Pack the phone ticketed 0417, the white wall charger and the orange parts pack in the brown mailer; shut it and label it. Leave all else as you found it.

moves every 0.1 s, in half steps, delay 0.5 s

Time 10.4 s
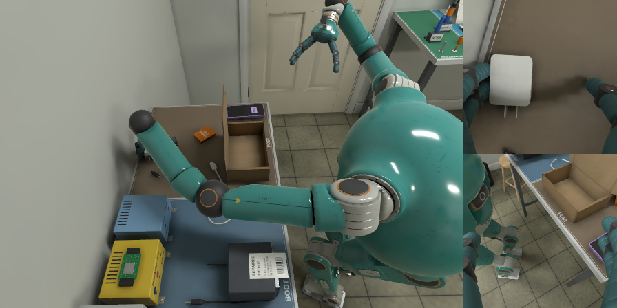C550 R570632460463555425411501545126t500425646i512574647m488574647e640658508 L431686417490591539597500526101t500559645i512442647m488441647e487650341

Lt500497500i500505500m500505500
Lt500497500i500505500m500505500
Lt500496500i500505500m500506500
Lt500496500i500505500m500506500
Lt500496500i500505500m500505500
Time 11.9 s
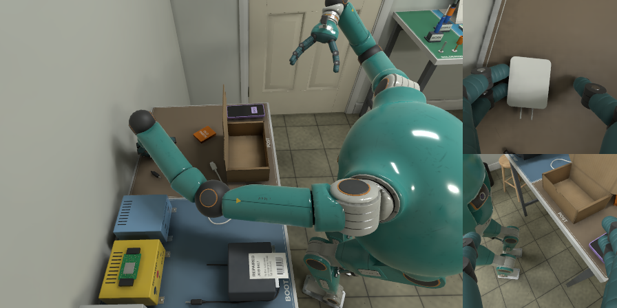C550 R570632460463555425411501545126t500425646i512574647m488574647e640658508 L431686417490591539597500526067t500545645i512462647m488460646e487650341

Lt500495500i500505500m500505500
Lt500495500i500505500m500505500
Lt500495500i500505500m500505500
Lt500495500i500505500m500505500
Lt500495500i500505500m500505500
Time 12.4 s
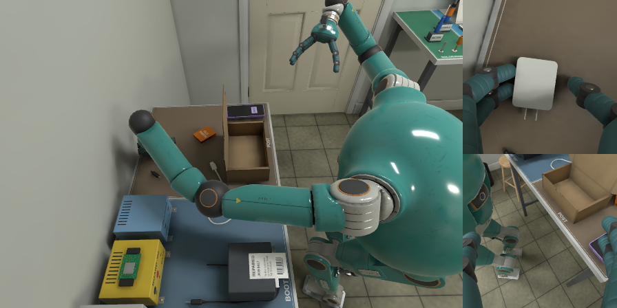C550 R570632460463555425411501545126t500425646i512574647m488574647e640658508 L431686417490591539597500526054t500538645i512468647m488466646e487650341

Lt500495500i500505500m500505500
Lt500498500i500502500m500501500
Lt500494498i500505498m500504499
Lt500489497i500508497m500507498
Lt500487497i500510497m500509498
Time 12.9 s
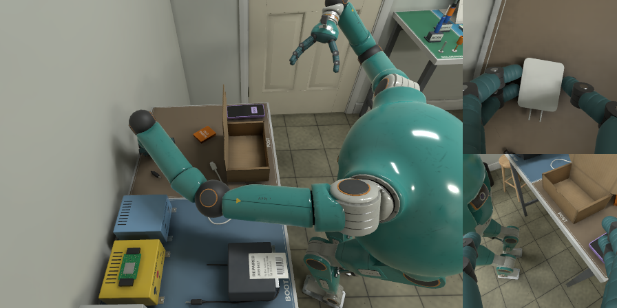C550 R570632460463555425411501545126t500425646i512574647m488574647e640658508 L431686417490591539597500526040t500531645i512475647m488472646e487650341

Li500510497m500509498
Lt500492498i500507498m500506499
hold
hold
hold
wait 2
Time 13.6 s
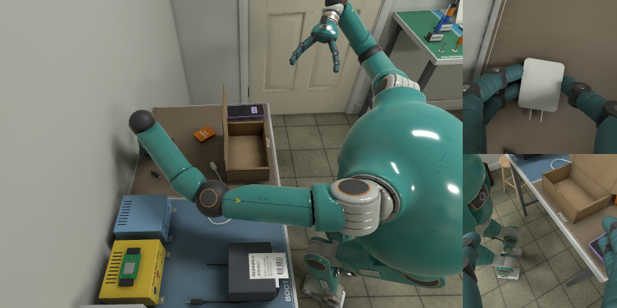C550 R570632460463555425411501545126t500425646i512574647m488574647e640658508 L431686417490591539597500526038t500530645i512476647m488473646e487650341

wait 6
L500490500
L502474499
L506452494
L513432486501500502500
L528422467504496503500e492486456
L541418450505494502500
L546420441508492502500t500491498m500507498
L548418442510492501500t500489497i500508498m500508498
L551420443510492501500t500488497i500509498m500509498
L549420444508492502500i500510498
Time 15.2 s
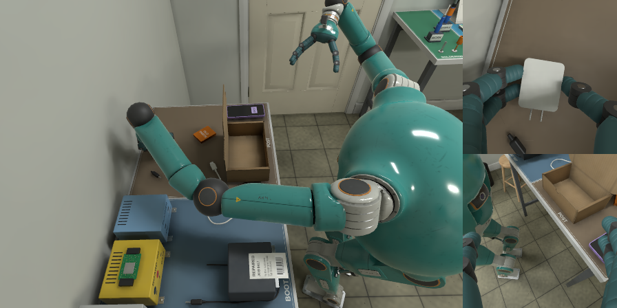C550 R570632460463555425411501545126t500425646i512574647m488574647e640657508 L433675415489591540597500526038t500530645i512476647m488473646e486646337

L548422445508492502500
L544428451507494501500t500488497
L532446462
L520466478
L509484491
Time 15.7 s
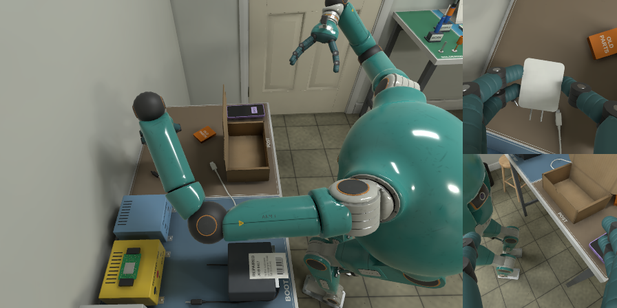C550 R570632460463555425411501545126t500425646i512574647m488574647e640658508 L446652400483587547594501533037t500529645i512476647m488473646e486642317

L503496496500500500500t500490497i500508497m500507498
Lt500492498i500507498m500506499
hold
hold
B499497504
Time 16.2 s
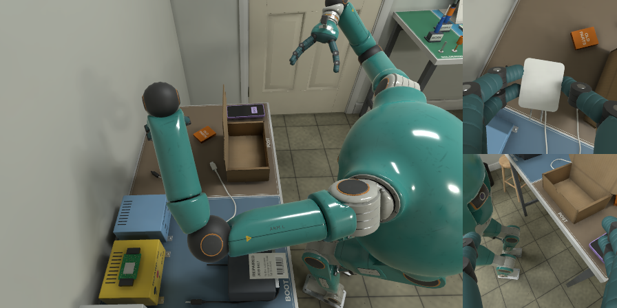C550 R570632460463555425411501545126t500425646i512574647m488574647e640658508 L455638390481585549593500537037t500529645i512476647m488474646e488637310

B497492512
B495487521
B493481529
B492476536
B490472542
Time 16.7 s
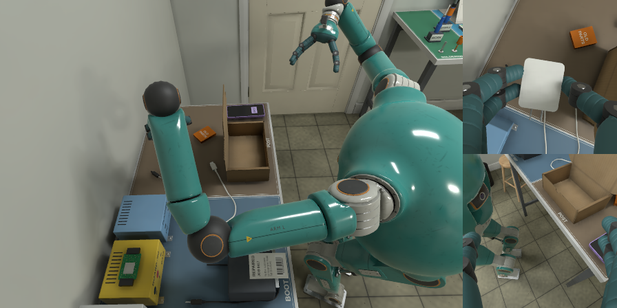C550 R570632460463555425411501545126t500425646i512574647m488574647e640657508 L455637390480585549593500537038t500530645i512476647m488473646e488637309

B489469547
B489466551
B489464553
L499500503 B488463554
B488464554
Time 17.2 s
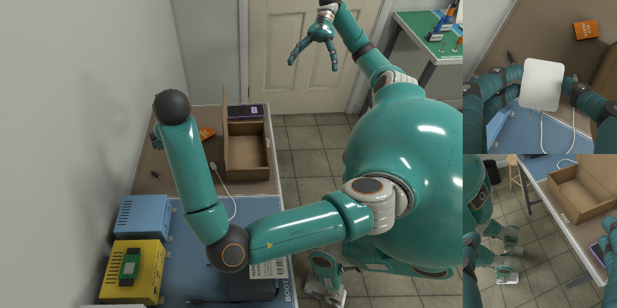C550 R568632461471555422407501535126t500425646i512574647m488574647e632657517 L461637380476585547589500546038t500530645i512476647m488473646e504637302

B489465553
B489467550
B490470546
B491473541
B492477534
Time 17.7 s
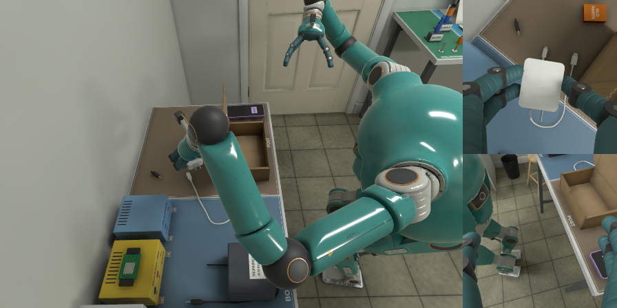C550 R565632464487555417401501516126t500425646i512574647m488574647e616657531 L476637363467585541578500563038t500530645i512476647m488473646e534637295

B494482527
B496488519
B498494510
hold
hold
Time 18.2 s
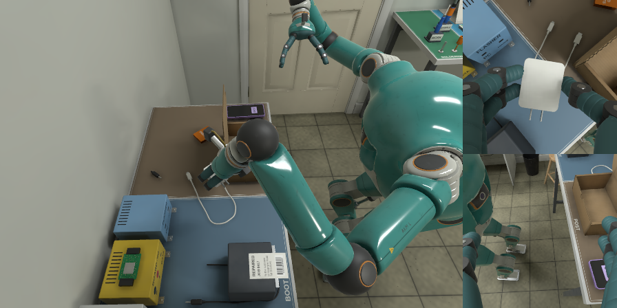C550 R561632465502555416400501499126t500425646i512574647m488574647e600657540 L491637350460585535566500575038t500530645i512476647m488473646e559637293

hold
hold
hold
Rt500496498i500504498m500504498
Rt500487492i500514493m500514493
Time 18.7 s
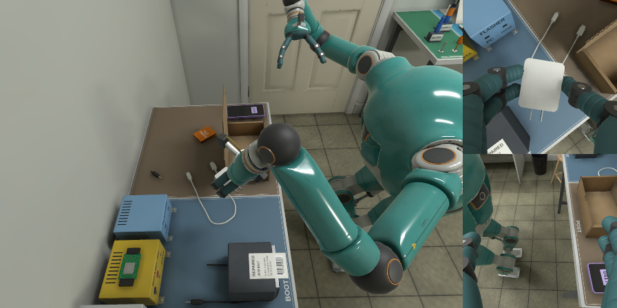C550 R560632465506555417400501494126t500425646i512574647m488574647e597657542 L496637347458585533562500579038t500530645i512476647m488473646e565637293

Rt500479486i500523487m500523487
Rt500477482i500524484m500524484
Ri500517487m500517487
hold
hold
hold
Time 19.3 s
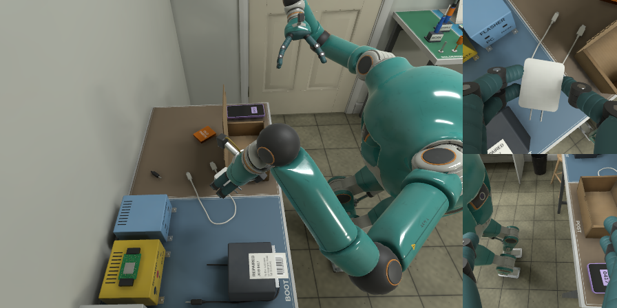C550 R560632465505555417400501494126t500418642i512581643m488581643e597657542 L496637347458585533562500579038t500530645i512476647m488473646e564637293

R487512500504500500500t500503503i500496502m500496502
R467528502510500501500t500505505i500494504m500494504
R440550503521500500500
R420570502532502501500t500501500i500499500m500499500
R408580502542502502500t500504503i500496503m500496503
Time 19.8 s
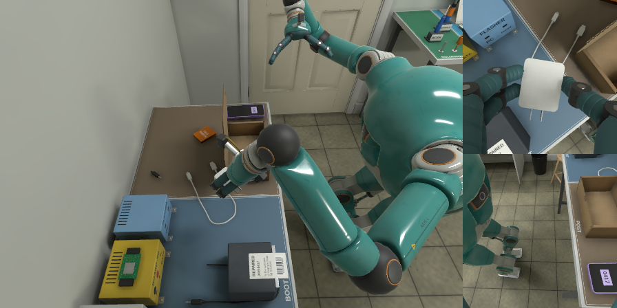C550 R560632465505555417400501494126t500399626i512601630m488601630e597657542 L496637347458585533562500579038t500530645i512476647m488473646e564637293

R402582503548502504500t500501501i500501500m500501500
R401582501550502505500t500505504i500498502m500498502
R401584501548502506500t500508505i500495503m500495503
R402582500541502505500t500511506i500492504m500492504e432492450
R410578501534502504500t500508505e448488458
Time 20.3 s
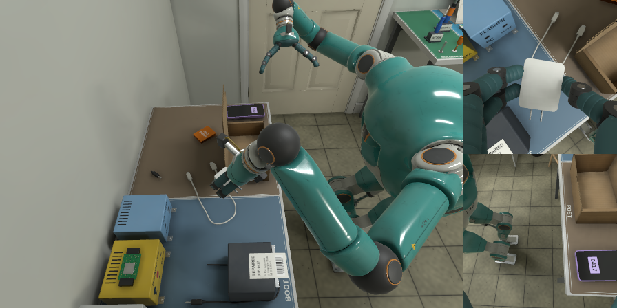C550 R545645466505570428400502495126t500403630i512595633m488595633e589651539 L496637347458585533562500579038t500530645i512476647m488473646e564637293

R433558502522502502500t500494497i500504497m500504497e466486471
R457538500e482496483
R478520501502500504500t500492495
hold
hold
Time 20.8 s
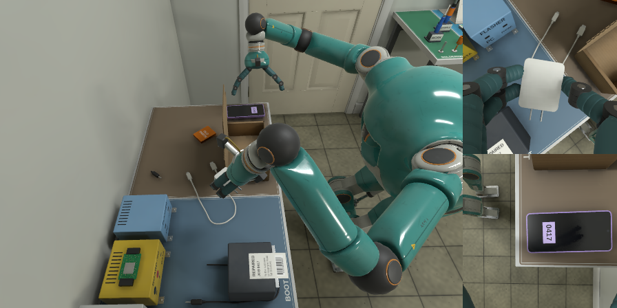C550 R518668467502593462400501496126t500413636i512589637m488589637e570648527 L496637347458585533562500579038t500530645i512476647m488473646e564637293

hold
R504512491500502500500
R508526485
R507538487
R504542495t500504504i500496503m500496503
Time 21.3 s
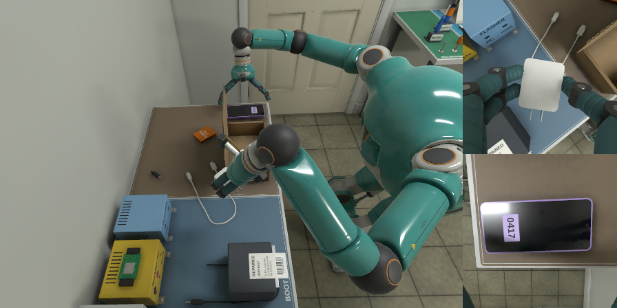C550 R510675468501595469400500497126t500405632i512594634m488594634e568647524 L496637347458585533562500579038t500530645i512476647m488473646e565637293

R502534499t500503502i500498502m500498502
R500522500t500503503i500497502m500497502
Rt500504502
R500502500t500507504i500495502m500495502
Rt500502501i500498501m500498501
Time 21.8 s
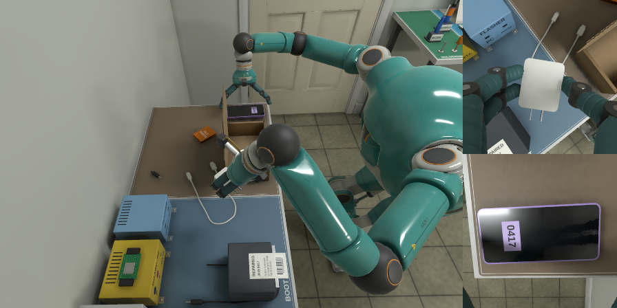C550 R511681465501595469400500498126t500405632i512594634m488594634e569651525 L496637347458585533562500579038t500530645i512476647m488473646e565637293

Rt500499499
Rt500501501i500498502m500498502
Rt500502502i500496503m500496503
Ri500496503m500496503
Rt500503502i500495503m500495503
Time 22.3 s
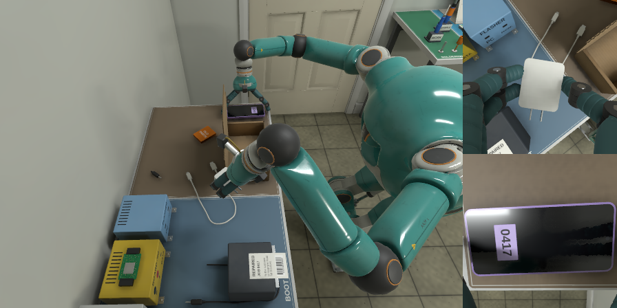C550 R511685465501595469400500498126t500412637i512589637m488589637e569652525 L496637347458585533562500579038t500530645i512476647m488473646e565637293

Rt500504503i500496503m500496503
Rt500504503i500496503m500496503
Rt500504503i500496503m500501500
Rt500499500i500495503
Rt500501500i500499500m500497501
Rt500506503i500496502m500494503
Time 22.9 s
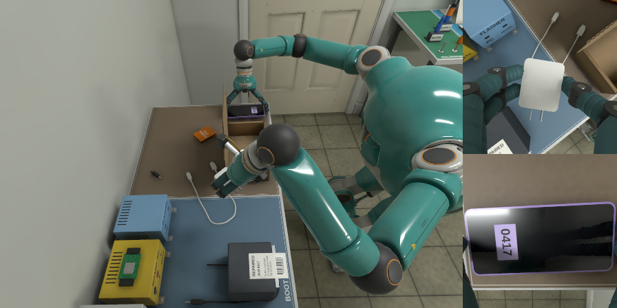C550 R511685465500595469400500498126t500415639i512584641m488584640e569652525 L496637347458585533562500579038t500530645i512476647m488473646e565637293

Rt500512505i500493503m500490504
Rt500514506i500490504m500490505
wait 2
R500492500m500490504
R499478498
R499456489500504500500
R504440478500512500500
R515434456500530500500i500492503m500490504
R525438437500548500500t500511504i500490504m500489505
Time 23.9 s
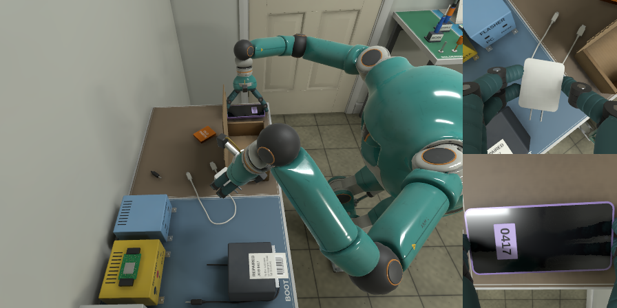C550 R511685465501595469400500498126t500418641i512581643m488582642e569652525 L496637347458585533562500579038t500530645i512476647m488473646e565637293

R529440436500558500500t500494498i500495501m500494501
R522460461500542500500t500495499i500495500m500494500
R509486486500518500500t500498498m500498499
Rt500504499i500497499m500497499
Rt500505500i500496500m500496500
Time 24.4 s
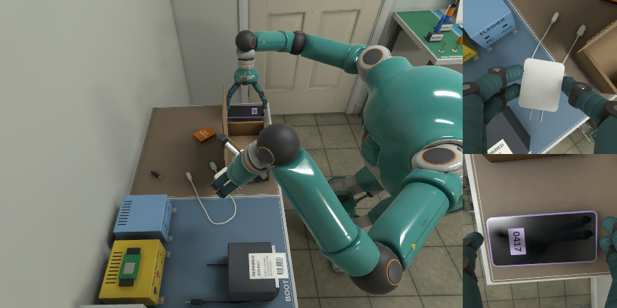C550 R513672458496595469401500514126t500429646i512572646m488573646e566646522 L496637347458585533562500579038t500530645i512476647m488473646e565637293

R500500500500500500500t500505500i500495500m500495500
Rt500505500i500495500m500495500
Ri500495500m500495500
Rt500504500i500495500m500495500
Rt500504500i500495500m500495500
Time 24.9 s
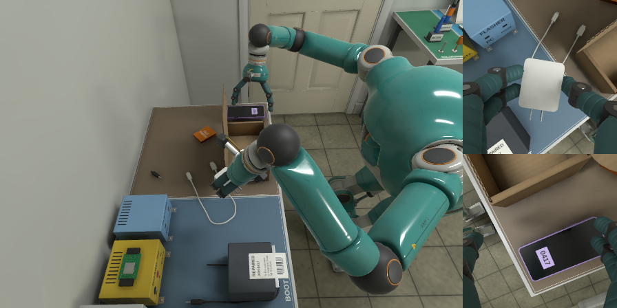C550 R517665451488595472407500538117t500430646i512564647m488564647e564643521 L496637347458585533562500579038t500530645i512476647m488473646e565637293

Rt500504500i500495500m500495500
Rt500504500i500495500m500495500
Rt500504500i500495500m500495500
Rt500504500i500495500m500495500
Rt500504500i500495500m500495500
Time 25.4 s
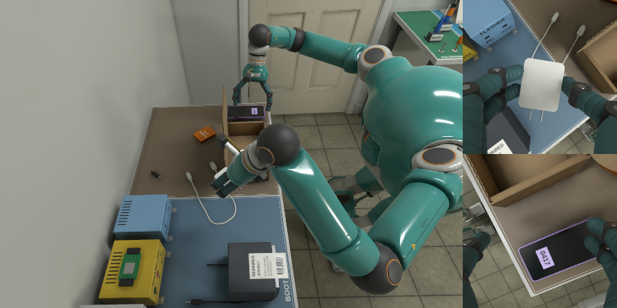C550 R517665451488595472407500538102t500438646i512557647m488556647e564643521 L496637347458585533562500579038t500530645i512476647m488473646e565637293

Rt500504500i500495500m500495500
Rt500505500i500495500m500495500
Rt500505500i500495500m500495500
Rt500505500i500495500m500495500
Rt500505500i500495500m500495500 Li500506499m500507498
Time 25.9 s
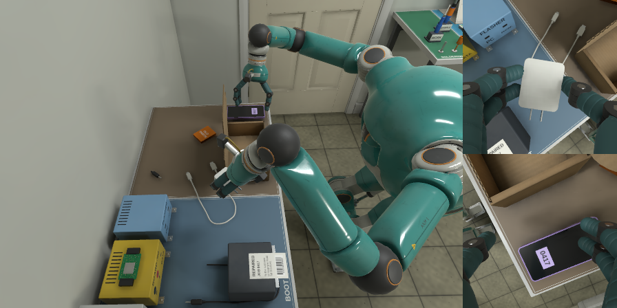C550 R517665451488595472407500538089t500443646i512550647m488549647e564643521 L496637347458585533562500579038t500530645i512476647m488473646e565637293

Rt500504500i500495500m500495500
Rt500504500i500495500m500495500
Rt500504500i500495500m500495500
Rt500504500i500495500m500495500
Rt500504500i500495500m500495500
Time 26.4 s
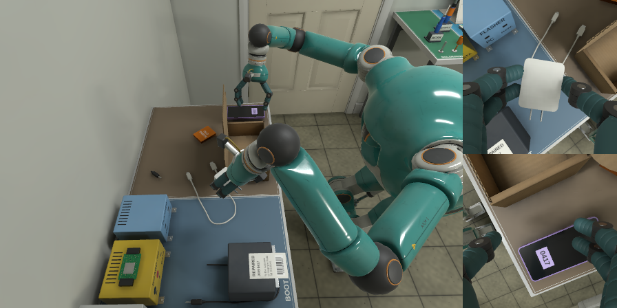C550 R517665451488595472407500538075t500450646i512543647m488543646e564643521 L496637347458585533562500579038t500530645i512476647m488473646e565637293

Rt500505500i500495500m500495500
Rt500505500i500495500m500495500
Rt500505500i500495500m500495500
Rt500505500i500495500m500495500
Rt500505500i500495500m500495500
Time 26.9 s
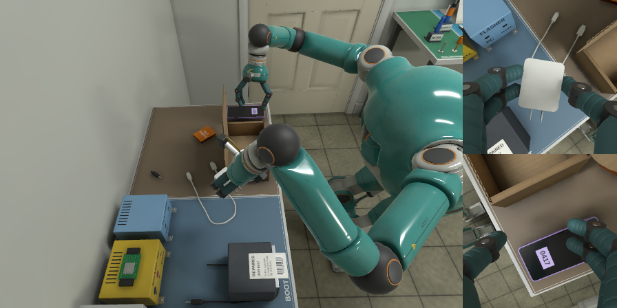C550 R517665451488595472407500538063t500456646i512536647m488536647e564643521 L496637347458585533562500579038t500530645i512476647m488474646e565637293

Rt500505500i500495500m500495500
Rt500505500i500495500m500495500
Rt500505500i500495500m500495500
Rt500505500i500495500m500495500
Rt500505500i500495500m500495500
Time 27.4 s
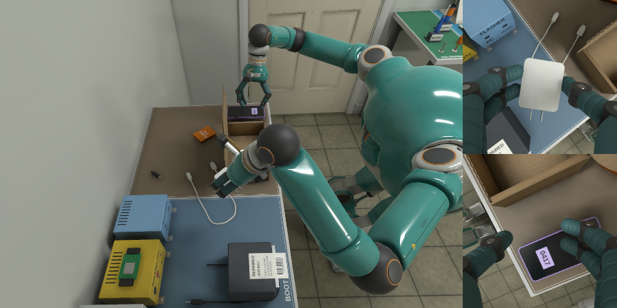C550 R517665451488595472407500538049t500463646i512529647m488529647e564643521 L496637347458585533562500579038t500530645i512476647m488474646e565637293

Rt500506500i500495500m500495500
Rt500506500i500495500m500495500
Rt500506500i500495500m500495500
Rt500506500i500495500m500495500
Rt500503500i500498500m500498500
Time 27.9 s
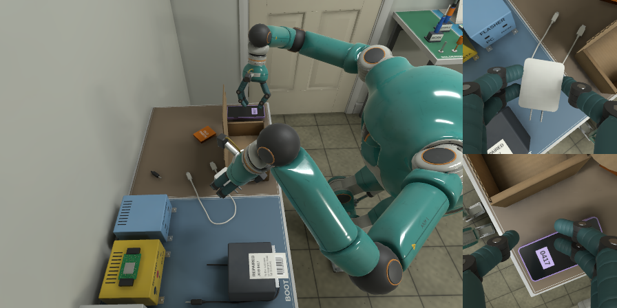C550 R517665451488595472407500538035t500470646i512522647m488522647e564643521 L496637347458585533562500579038t500530645i512476647m488474646e565637293

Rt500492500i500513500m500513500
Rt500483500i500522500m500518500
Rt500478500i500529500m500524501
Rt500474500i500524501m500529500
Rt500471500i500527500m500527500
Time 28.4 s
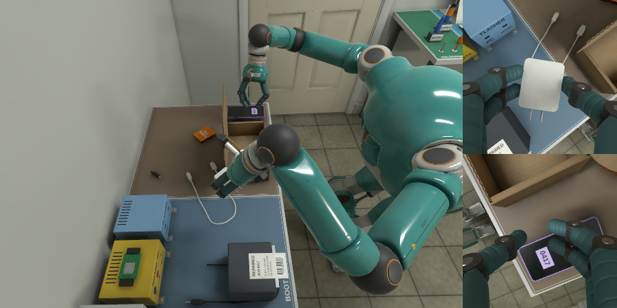C550 R517665451488595472407500538020t500478646i512516647m488515647e564643521 L496637347458585533562500579038t500530645i512476647m488474646e565637293

Rt500470499i500529499m500530499
Rt500472496i500532495m500532495
Rt500473490i500528491m500530491
Rt500474485i500525489m500527489
Rt500476483i500525485m500526485
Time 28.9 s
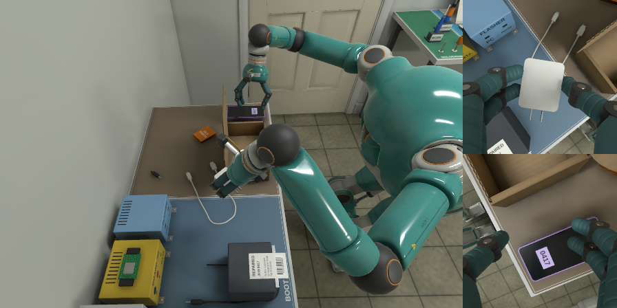C550 R517665451488595472407500538083t500448646i512548648m488548648e564643521 L496637347458585533562500579038t500530645i512476647m488474646e565637293

hold
Ri500512491m500511491
Rt500500499i500500499m500501498
R498502505500498500500t500504503i500496502m500496502
R497506511500494500500t500505504i500495503m500494503
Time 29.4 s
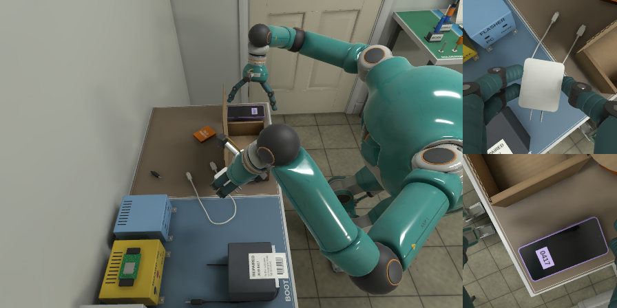C550 R517665451488595472407500538126t500407633i512591637m488591637e564643521 L496637347458585533562500579038t500530645i512476647m488474646e565637293

R494508514500492500500t500504504i500496502m500495502
R492508515502488499500t500502501m500498501
R494508514502486499500t500501501
R494510514502486499500t500501501m500501499
R493510517502486499500
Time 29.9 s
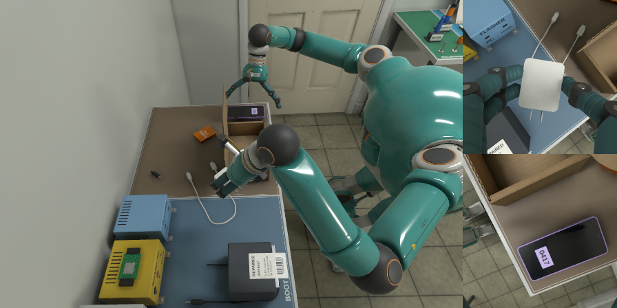C550 R516665452488595471407500536126t500402629i512597632m488597632e565644522 L496637347458585533562500579038t500530645i512476647m488474646e565637293

R493510517502484499500
R493508517500484500500
R494508514500484500500m500502499
R494508514502486499500
R494510514502486499500
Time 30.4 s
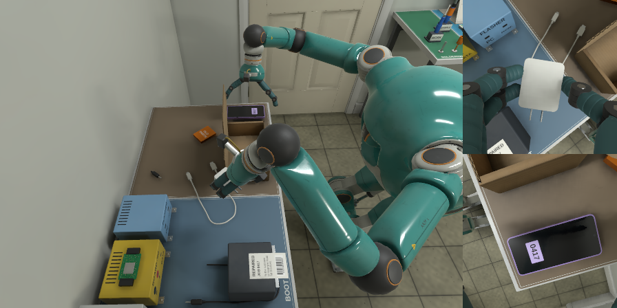C550 R515668457493596471403500524126t500405631i512594634m488593634e566645522 L496637347458585533562500579038t500530645i512476647m488474646e565637293

R493510517503488501500
R493510517503488501500
R494508514
R495506512500496500500
R496504509
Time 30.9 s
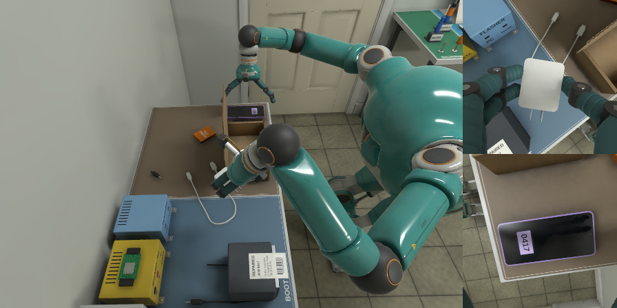C550 R513670461497596471400500510126t500405632i512594634m488594634e566646523 L496637347458585533562500579038t500530645i512476647m488474646e565637293

hold
hold
R499510498
R499524498
R501538497
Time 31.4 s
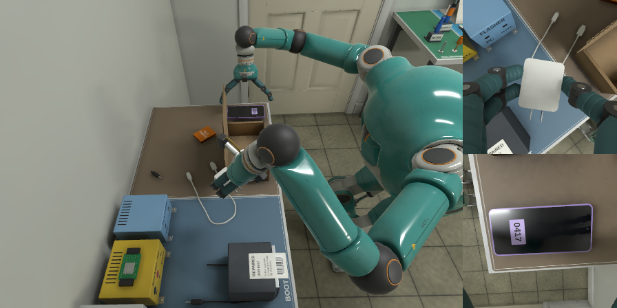C550 R512672465499596472400500503126t500405632i512594634m488594633e567646523 L496637347458585533562500579038t500530645i512476647m488474646e565637293

R501544497500498500500
R501542497
R500534500t500504503i500496503m500495503
R500526500t500502501i500498501m500498501
R500516500t500505503i500495503m500496503
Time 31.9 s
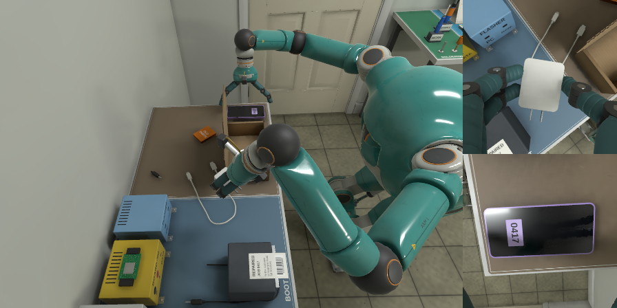C550 R511677464499596472400500503126t500405632i512594634m488594633e567648524 L496637347458585533562500579038t500530645i512476647m488474646e565637293

R500508500t500500501i500500499m500499500
Rt500504503i500497501m500496502
Rt500500501i500499501m500499501
Rt500502501i500498502m500498502
Rt500502502m500499501
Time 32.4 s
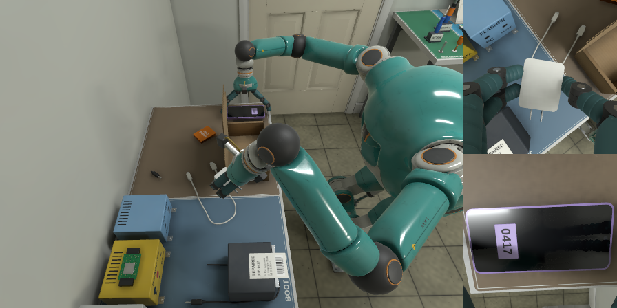C550 R511685464499596472400500503126t500408634i512591635m488591635e568652524 L496637347458585533562500579038t500530645i512476647m488474646e565637293

Rt500505504i500496503m500495504
Ri500496503
Rt500506504i500496503m500496503
Rt500506504i500496503m500495504
Rt500506504i500496503m500494504
Rt500501500i500496503m500499501
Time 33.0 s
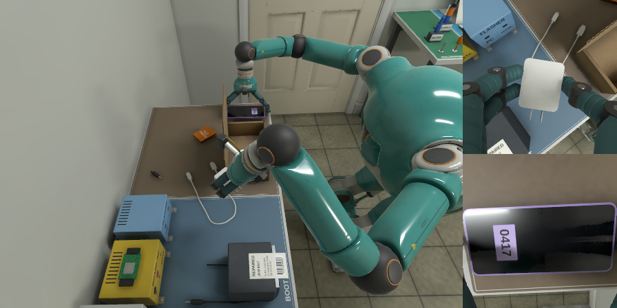C550 R511686464499596472400500503126t500411637i512588637m488588638e568652524 L496637347458585533562500579038t500530645i512476647m488474646e565637293

Ri500495503m500499500
Rt500503501i500499500m500495502
Rt500508504i500497501m500491504
Rt500513506i500494502m500488505
Rt500515507i500491504m500487506
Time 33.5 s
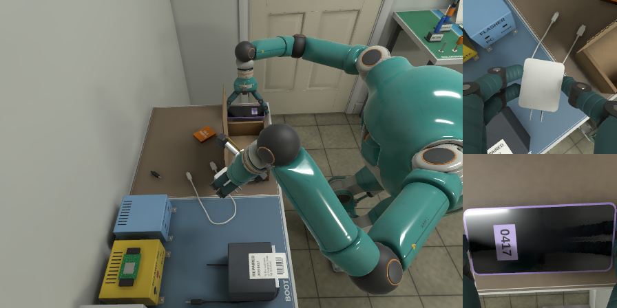C550 R511686464499596472400500503126t500416641i512583642m488584641e568652524 L496637347458585533562500579038t500530645i512476647m488474646e565637293

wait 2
R500492500
R500478500
R503454496500504500500
R508434489500512500500
R520422473500528500500
R531422456500546500500
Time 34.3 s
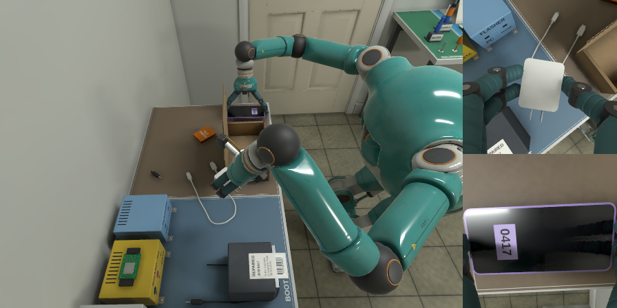C550 R511685464499596472400500503126t500418642i512582642m488583642e568652524 L496637347458585533562500579038t500530645i512476647m488474646e565637293

R533434444500556500500
R530448438500560500500
R525464437500560500500
R519476433500560500500e473466467
R512490430500560500500e469462460
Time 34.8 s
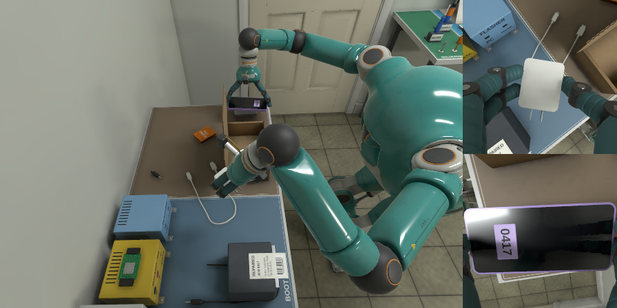C550 R515668459494596473403500523126t500418642i512582642m488583642e566645523 L496637347458585533562500579038t500530645i512476647m488474646e565637293

R505498429500560500500e463474447
R498508428499560498500e462478441
R491512425498560501500e463470431
R484518424498560501500e463482422
R475518420498560501500e465478414
